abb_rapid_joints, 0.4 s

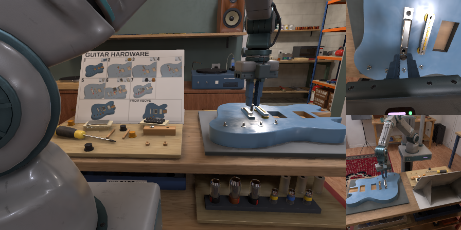R joints 54 45 25 82 -19 59 -38, 523 -351 973, 0 0 -100, 21 -98 0, 14. Torso joints 547. Camera -96 -152 1134, 95 7 -31, 7 -100 -2
MoveAbsJ [54.3,44.9,24.8,81.6,-19.5,58.6,-37.6], vmax, fine, tool0;
g_MoveTo 13.6;
Set_torso [547.3];

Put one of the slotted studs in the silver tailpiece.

MoveAbsJ [54.0,46.0,24.3,82.3,-19.9,56.8,-37.2], vmax, fine, tool0;
g_MoveTo 10.6;
